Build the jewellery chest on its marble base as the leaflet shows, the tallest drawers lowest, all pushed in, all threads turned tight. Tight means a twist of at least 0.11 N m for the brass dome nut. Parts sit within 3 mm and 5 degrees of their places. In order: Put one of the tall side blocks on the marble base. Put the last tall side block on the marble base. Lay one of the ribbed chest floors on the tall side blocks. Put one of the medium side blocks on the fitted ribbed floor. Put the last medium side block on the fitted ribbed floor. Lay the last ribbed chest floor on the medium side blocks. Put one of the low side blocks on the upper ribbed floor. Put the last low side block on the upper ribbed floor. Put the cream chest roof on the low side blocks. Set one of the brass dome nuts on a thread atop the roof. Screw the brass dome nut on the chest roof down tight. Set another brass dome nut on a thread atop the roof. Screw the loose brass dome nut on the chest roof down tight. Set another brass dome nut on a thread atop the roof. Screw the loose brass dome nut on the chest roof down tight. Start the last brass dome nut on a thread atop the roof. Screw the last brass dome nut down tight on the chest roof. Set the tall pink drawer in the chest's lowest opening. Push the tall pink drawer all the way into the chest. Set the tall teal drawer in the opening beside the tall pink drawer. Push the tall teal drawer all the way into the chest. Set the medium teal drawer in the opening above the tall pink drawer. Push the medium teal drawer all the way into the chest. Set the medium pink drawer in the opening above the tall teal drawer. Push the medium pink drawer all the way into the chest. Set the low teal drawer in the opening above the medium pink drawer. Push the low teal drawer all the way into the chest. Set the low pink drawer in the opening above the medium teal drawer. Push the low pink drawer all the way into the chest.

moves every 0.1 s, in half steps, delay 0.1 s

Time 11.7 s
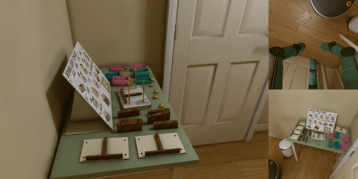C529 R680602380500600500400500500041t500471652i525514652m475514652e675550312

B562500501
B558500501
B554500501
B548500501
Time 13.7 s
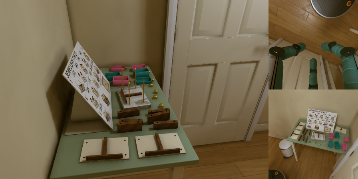C529 R695602434500600500401500489041t500471652i525514652m475514652e699550369

B523501545
R500500502 B525501549
B527502553
B529502557
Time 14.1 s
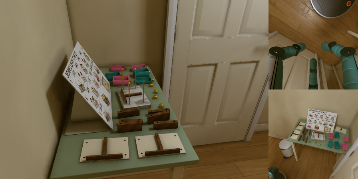C529 R685602443500600500403500476041t500471652i525514652m475514652e698550378

B531502561
B533502563
B534502568
B536503571
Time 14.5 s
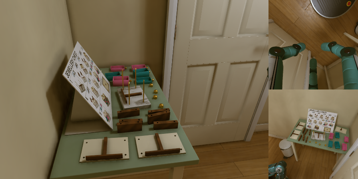C529 R670602452500600500409500458041t500471652i525514652m475514652e695550391

B537503575
R498500500 B539503576
B540503577
B541503581
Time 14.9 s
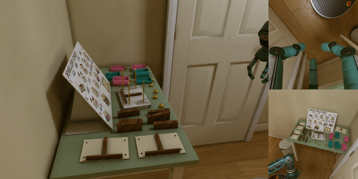C529 R650602460500600500421500439041t500471652i525514652m475514652e688550405

B542504583
B543504585
B544504585
B543504585
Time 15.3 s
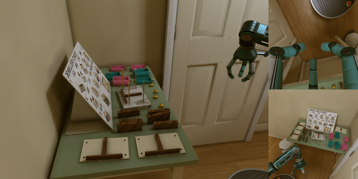C529 R626602462500600500439500421041t500471652i525514652m475514652e676550419

B544504586
R500500498500498500500 B544504587
B544504587
B544504587
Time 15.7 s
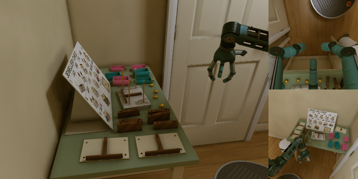C529 R601602459500600500462500407041t500471652i525514652m475514652e661550430

B544504585
B543504585
B542504584
B541504582
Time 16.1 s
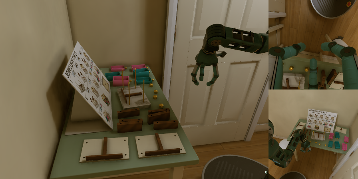C529 R578602449500600500488500401041t500471652i525514652m475514652e644550437

R500500498 B541504579
B540504578
B539504575
B537504572
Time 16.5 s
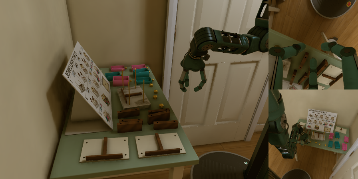C529 R560602435500600500512500401041t500471652i525514652m475514652e626550439

B536504568
B534503564
B532503559
B530503556
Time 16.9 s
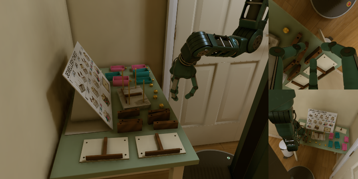C529 R547602418500600500534500406041t500471652i525514652m475514652e610550437

B529503552
B527502546
R500500500 B525502541
B522502537
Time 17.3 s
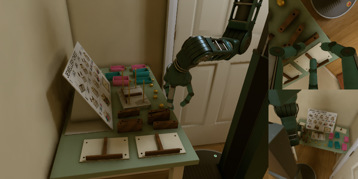C529 R539602404500600500549500413041t500471652i525514652m475514652e598550432

R500500502500502500500 B520502535
B518501530
R502498500 B515501526
B513501522
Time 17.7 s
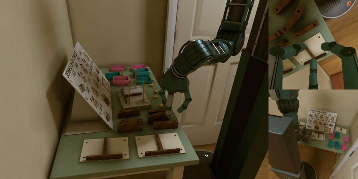C529 R535602393500600500558500419041t500471652i525514652m475514652e590550428

B511501519
B508501514
R500500502 B505501510
B503501507
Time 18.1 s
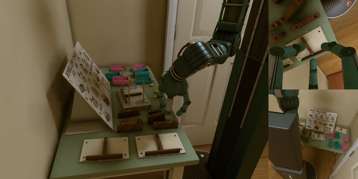C529 R533602388500600500562500422041t500471652i525514652m475514652e586550426

hold
hold
R498486510500504500500 B500500500
R493478524500508500500
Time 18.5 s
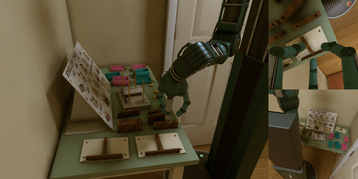C529 R533602388500600500563500422041t500471652i525514652m475514652e585550426

R486488548500516500500
R484508567500524500500
R483524577500530500500
R487536578502530500500
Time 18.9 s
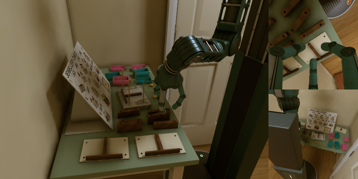C529 R530601399500600499551499414041t500471652i525514652m475514652e587550428

R490542566502526500500
R492544552502520500500
R495538530500512500500
R498530514500506500500
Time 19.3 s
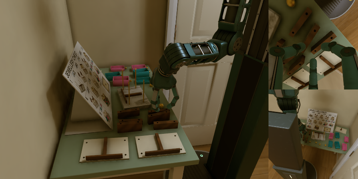C529 R528610412501600500535500406041t500471652i525514652m475514652e589550431

R498516504
R498506500
hold
hold
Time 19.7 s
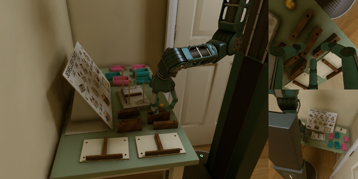C529 R528613413501600500534500406041t500471652i525514652m475514652e589550431

R500522500
R500542500
R500548500
R500540500
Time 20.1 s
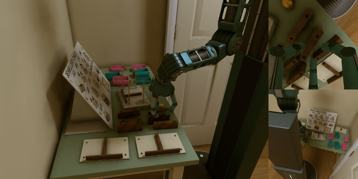C529 R528619413501600500534500406041t500471652i525514652m475514652e589550431

R500522500
hold
R500500500500500502500
Rt500503500i498499500m502499500
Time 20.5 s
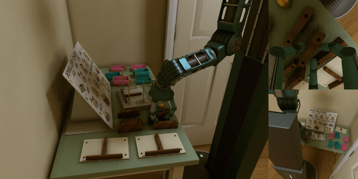C529 R528623413501600500534500406041t500471652i525514652m475514652e588550431

Rt500505500i496498500m504498500
Rt500505500
Rt500505500i496498500m504498500
Rt500505500i496498500m504498500
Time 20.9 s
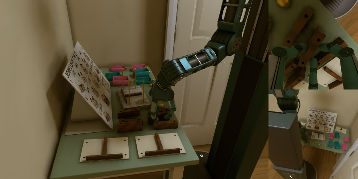C529 R528623413500600500534500406034t500475652i522513652m478513652e588550431

Rt500505500i496498500m504498500
Rt500505500i496498500m504498500
Rt500500499i496497500m504498500
Ri495497500m505497500
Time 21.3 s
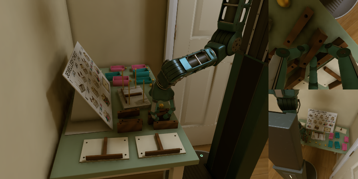C529 R528623413500600500534500406025t500480653i518511653m482511653e588550431

Ri495497500m501500500
Ri495497499
Rt500499500i498499499m501499499
Rt500513494i484491490m518490490
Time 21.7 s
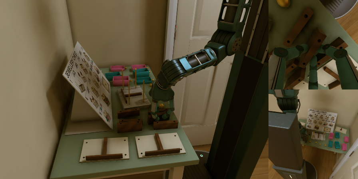C529 R528623413500600500534500406022t500478652i514508653m483510653e588550431

Rt500526486i471483477m532482477
R500498500t500534478i465479467m536479468
R500484500t500536477i471483474m528484476
R500470500t500535478i474484476m525485478
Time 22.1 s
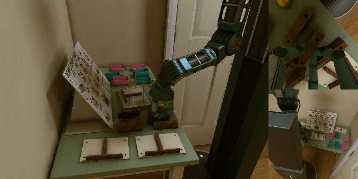C529 R528623413500600500534500406008t500477652i506503648m494503648e588550431

R502466500t500535479i471483472m529483473
R502472500
R500484500
hold
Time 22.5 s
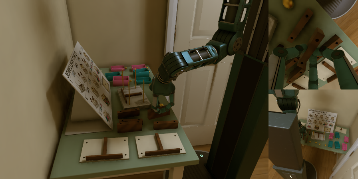C529 R528616413500600500534500406007t500477652i505503648m495503648e589550431

hold
hold
R500478500
R498452502
R494430508
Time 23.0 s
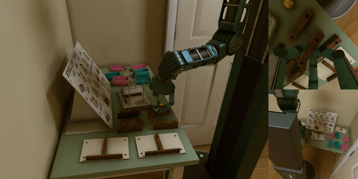C529 R528614413500600500534500406007t500477652i505503648m495503648e589550432

R487418518500502500500
R477412529
R469416539500502502500
R462428553502504502500
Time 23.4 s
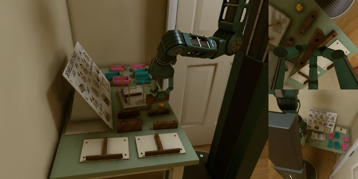C529 R525598417500600500533500406007t500477652i505503648m495503648e588550431

R458440567
R455454577502504500500
R455466585502504500500
R455480587502504500500
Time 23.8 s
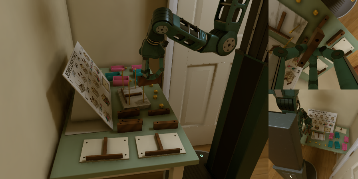C529 R516584430499600500531500405007t500477652i505503648m495503648e582550430

R453488588502504500500
R453492590504504502500
R455492591504504502500
R457494591
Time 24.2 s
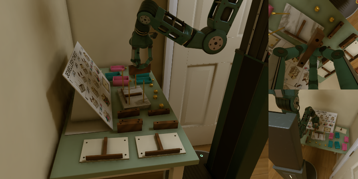C529 R506581449499600501528501404007t500477652i505503648m495503648e573549432

R459498589502504502500
R463506583
R470514573
R478522547
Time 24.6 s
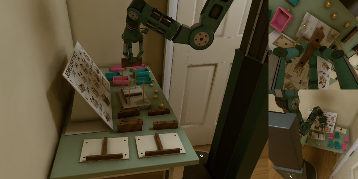C529 R498581468498600502525502403007t500477652i505503648m495503648e564546438

R489526522
R498518506
hold
hold
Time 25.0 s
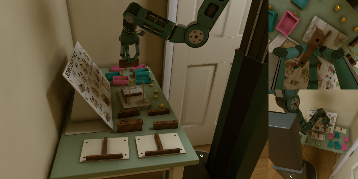C529 R495585475498600502526502403007t500477652i505503648m495503648e562545440

R500500498500502500500
hold
hold
R500500500
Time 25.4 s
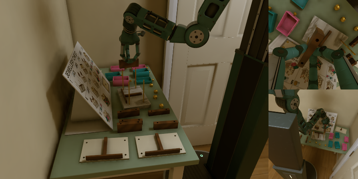C529 R495585475498600502525502403007t500477652i505503648m495503648e562545440

R500502500
R500504500
R500506500
R500508500498500502500
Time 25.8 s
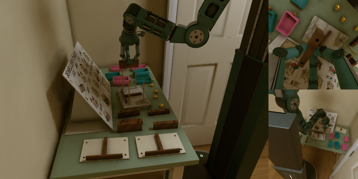C529 R495586475498600502525502403007t500477652i505503648m495503648e562545440

R500508500
R502508500500500500500
R502510500
R500510500
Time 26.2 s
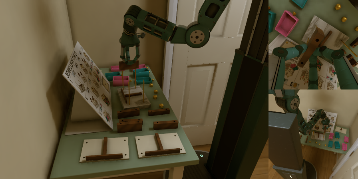C529 R495588475498600502525502403007t500477652i505503648m495503648e563545440

R500510500
R500510500
R500510500
R500510500
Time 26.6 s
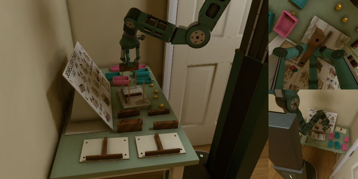C529 R495590475498600502525502403007t500477652i505503648m495503648e563546440

R500510500
R500508500
R500504500
R500502500
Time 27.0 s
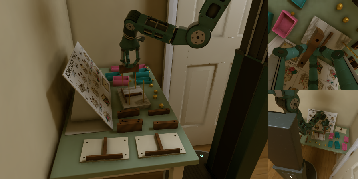C529 R495592475498600502525502403007t500477652i505503648m495503648e563546440

hold
hold
R500520500
R500540500
R500554500
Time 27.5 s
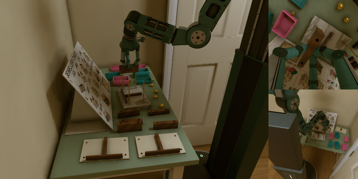C529 R495594475498600502525502403007t500477652i505503648m495503648e564546440

R500558500
R500562500
R500560500
R500554500
